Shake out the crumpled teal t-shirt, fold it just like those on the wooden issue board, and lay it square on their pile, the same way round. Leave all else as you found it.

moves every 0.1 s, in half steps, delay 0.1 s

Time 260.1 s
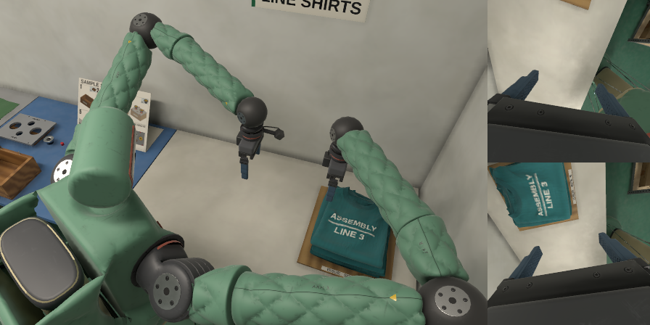C546 R569714433500600500465500406110e584652308 L506714456500600500465500406110e416639543

done
